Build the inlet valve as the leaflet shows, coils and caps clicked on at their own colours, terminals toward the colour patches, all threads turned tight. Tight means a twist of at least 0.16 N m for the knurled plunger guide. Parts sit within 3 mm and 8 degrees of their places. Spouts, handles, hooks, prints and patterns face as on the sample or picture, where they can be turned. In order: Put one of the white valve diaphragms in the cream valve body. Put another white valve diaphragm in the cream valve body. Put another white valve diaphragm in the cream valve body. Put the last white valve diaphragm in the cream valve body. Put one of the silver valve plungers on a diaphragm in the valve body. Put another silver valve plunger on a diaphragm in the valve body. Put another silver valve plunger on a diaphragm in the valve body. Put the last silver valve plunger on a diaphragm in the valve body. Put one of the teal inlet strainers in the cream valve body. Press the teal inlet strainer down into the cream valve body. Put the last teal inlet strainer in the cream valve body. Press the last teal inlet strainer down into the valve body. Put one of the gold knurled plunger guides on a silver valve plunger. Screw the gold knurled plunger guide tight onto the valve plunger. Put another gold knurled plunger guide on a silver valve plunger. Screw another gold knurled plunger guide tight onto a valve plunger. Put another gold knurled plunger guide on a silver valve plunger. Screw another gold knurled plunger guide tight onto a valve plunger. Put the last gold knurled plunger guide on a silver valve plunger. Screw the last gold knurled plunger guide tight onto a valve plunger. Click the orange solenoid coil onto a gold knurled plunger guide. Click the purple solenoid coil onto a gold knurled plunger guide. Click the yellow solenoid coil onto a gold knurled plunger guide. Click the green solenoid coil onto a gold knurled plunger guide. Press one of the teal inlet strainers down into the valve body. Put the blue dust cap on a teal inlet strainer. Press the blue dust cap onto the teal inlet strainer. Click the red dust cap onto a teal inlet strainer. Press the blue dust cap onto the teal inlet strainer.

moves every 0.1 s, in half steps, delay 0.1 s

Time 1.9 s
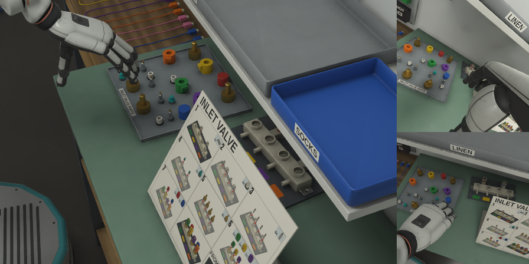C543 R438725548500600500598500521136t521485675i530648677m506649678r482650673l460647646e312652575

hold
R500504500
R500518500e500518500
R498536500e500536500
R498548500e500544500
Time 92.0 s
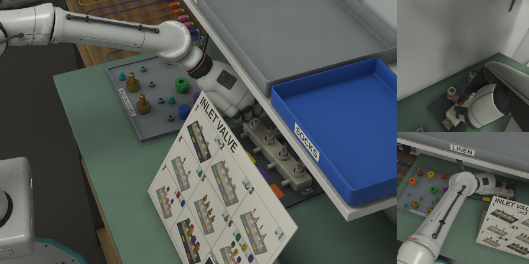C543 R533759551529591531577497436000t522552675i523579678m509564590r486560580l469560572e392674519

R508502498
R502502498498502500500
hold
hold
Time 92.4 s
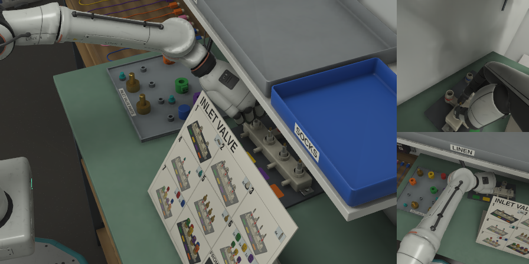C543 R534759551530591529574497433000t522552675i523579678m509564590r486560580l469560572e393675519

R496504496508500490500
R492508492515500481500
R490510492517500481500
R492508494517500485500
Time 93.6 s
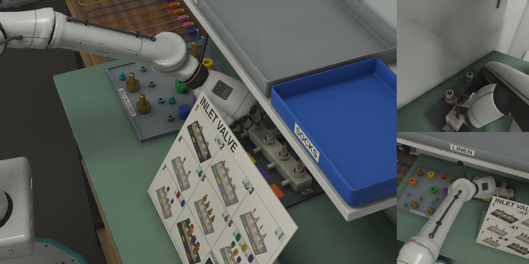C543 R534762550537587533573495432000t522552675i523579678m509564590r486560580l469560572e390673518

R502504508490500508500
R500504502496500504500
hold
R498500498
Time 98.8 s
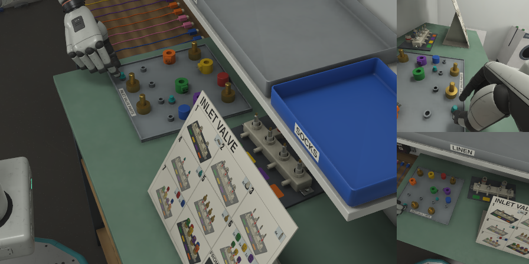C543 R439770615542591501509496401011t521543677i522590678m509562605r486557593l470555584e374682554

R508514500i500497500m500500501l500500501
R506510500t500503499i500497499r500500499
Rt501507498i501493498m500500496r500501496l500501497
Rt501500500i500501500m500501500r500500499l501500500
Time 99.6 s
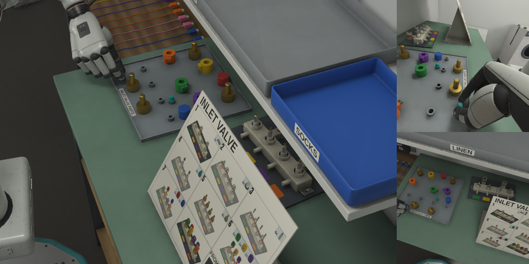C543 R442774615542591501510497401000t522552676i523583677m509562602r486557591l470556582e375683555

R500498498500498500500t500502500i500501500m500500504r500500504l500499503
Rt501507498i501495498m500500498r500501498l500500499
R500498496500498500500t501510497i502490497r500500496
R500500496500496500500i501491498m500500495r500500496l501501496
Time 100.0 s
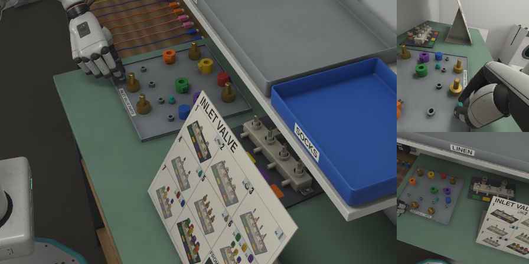C543 R442774615542591501511497401000t522553676i523583677m509562603r486558591l470556583e375683555

R498498498m500500496r500500496l501501497
R498496498t501509498m500500496r500501496l501501497
R500490498t501509497m500500496r500501496l500501497
R502476496t501510497i501491497m500500496r499501496l500501497
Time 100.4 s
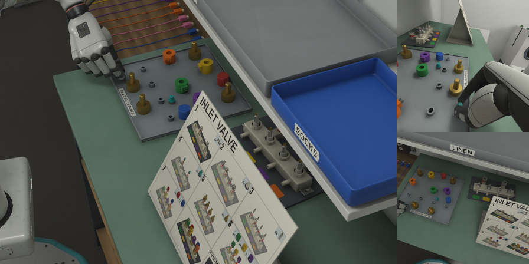C543 R442774615542591502512497401000t522553676i523582677m509562597r486558586l470557578e375682555

R504458496500500498500m500500496r499501496l500501497
R514444489500504496500m500500496l500501497
R525438481502508494500m500501497r500502498
R543442468502510490500
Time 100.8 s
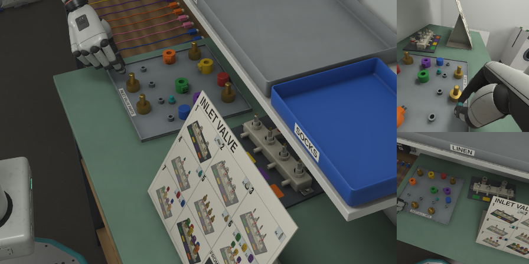C543 R444764613544590502511497401000t521554676i523582677m510563591r486559581l469559573e374680551

R558450457501514486500
R574466450499516484500m500501499r499501499
R588476446499516482500
R595486441499514480500
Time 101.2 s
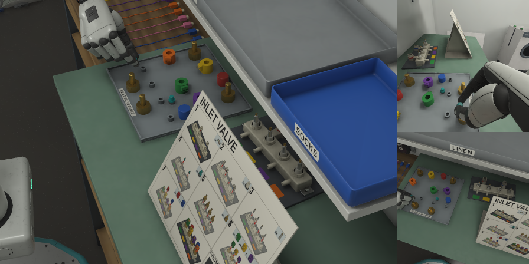C543 R456755605551586498502497400000t521554676i523582677m510564590r486560580l469559573e377679548

R599494443499510480500
R606502445499506482500
R608506449499502484500
R612508451499498486500
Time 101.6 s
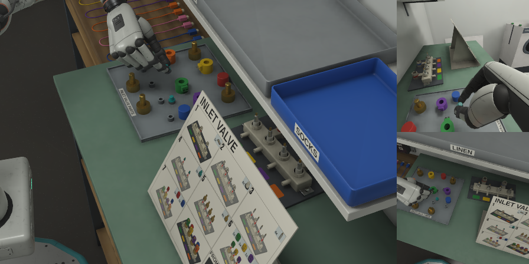C543 R478753593562579494493497400000t521554676i523582677m510564589r485561580l469559573e383680547

R614510453500492490500
R612512455500488492500
R612510453502484494500
R610510449500482498500
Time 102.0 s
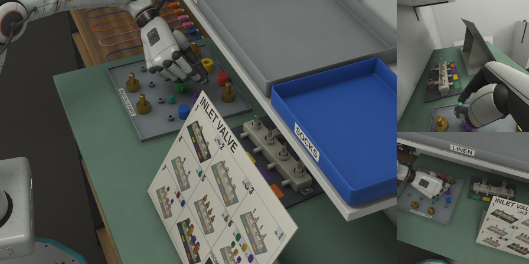C543 R504755583567574496497497400000t521554676i523582677m510564589r485561580l469559573e392682545

R607510443500482502500
R605510437500484506500
R603508427500486508500
R594506421500490510500
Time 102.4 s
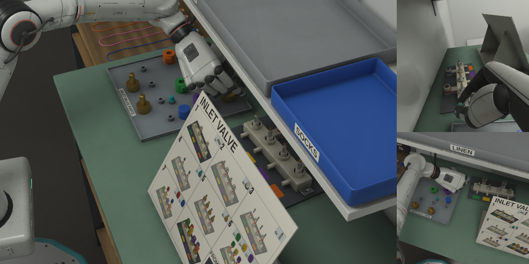C543 R528758571565576504509497400000t521554676i523582677m510564589r485561580l469559573e401685541

R590504412499494512500
R582502408497496512500
R575500402497500514500
R569500401499504516500
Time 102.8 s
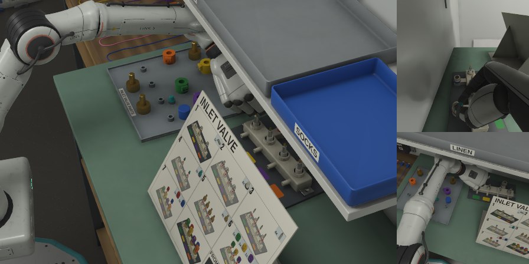C543 R548760553557582506515497401000t521554676i523582677m510564589r485561580l469559573e412690535

R567502399499506516500
R556502409497506514500
R544502424496504510500
R530504447498504506500
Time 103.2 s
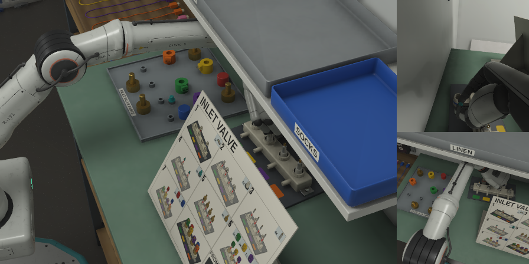C543 R562761531546589503511497401000t521554676i523582677m510564589r485561580l469559573e426702530

R518506465498504504500
R507502486
R502498496
hold
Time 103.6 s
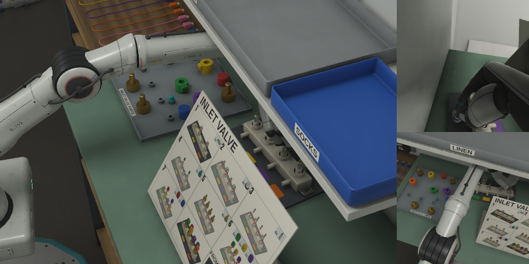C543 R566762523542591501509497400000t521554676i523582677m510564589r485561580l469559573e432709528

hold
hold
hold
R496498500
hold
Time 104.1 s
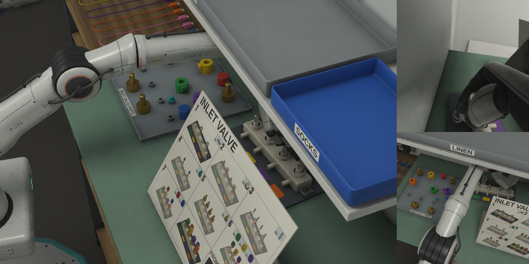C543 R566762523542591501509496400000t521554676i523582677m510564589r485561580l469559573e432709528

hold
R498498500
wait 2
R496502500t503516495i503484495m499499501
R496506502t503521492i503479492
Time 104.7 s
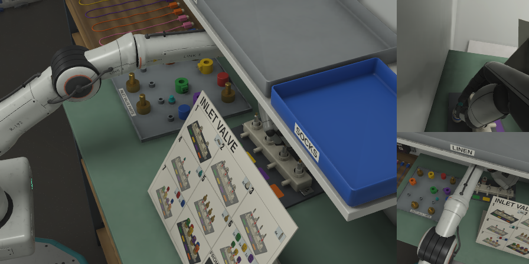C543 R566762523542591501509496400000t521554676i523582677m510564589r485561580l469559573e431709528

R496506502m499500500
R498508500t503522492i504479492m500501499
R498508498
R498510498
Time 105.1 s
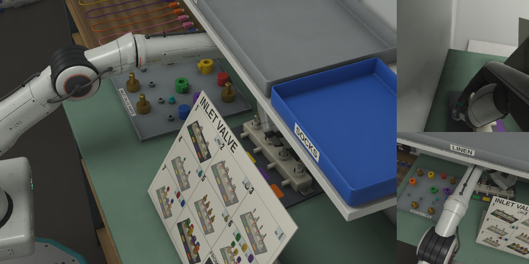C543 R566764524542591501509496400000t522554675i523581677m509564589r485561580l469559573e431708528

R498508498
R498510500
R498514500
R498518498
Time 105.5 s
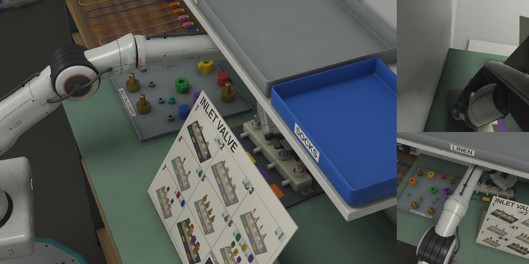C543 R566765524543590501509496400000t522555675i524581677m509564589r485561580l469559573e431708528

R498518498
R498518498
R498516500
R498512500
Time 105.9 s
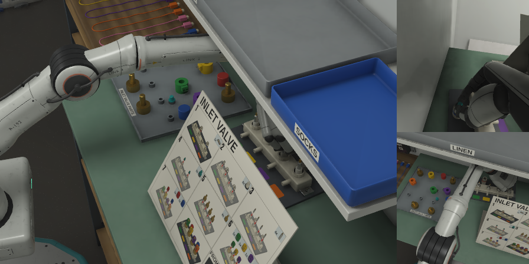C543 R566767524543590501509496400000t522555675i524581677m509564589r485561580l469559573e431708528

R498506500
R498498498
hold
hold
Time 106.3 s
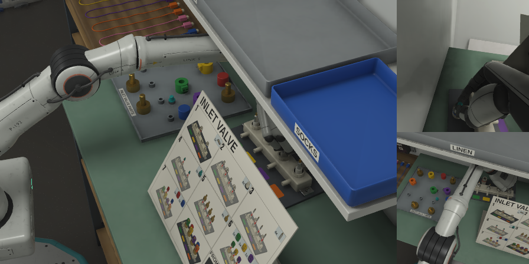C543 R566767524542591501509496400000t522555675i524581677m509564589r485561580l469559573e431708528

R498498498500498500500t502516495i502484494
Rt501505498i501494498
R498498498500498500500t500499500i500501500
R498498500500498500500t500499500i500501500
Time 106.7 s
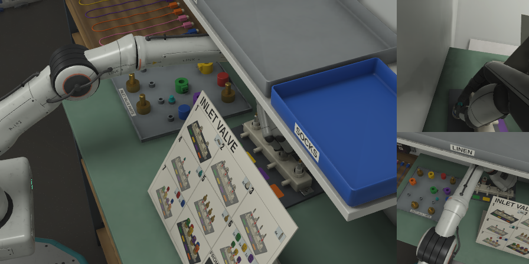C543 R566767524542591501510496401000t522553676i524582677m509564589r485561580l469559573e431708528

R498498500500496500500t500499500i500502500
Rt500498500i500502500
R496490502498496500500t500492500i499505500m500499502r500499502l500499502
R494482506496496502500t499485500i498512500m500501505r500498506l501498505
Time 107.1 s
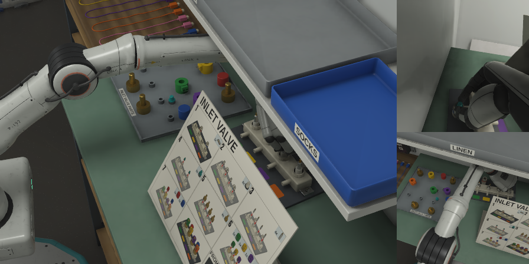C543 R566767524542591502512496401002t522551676i524585678m509564589r485561580l469559573e430707528

R492476510492492504500t499484500i498514500m500500507r500499505l500499504
R491482512490488504500t500489501m500498511r500498509l501498507
R491486514488482507500
R492490510486478509500m500500503r500499506l501499505
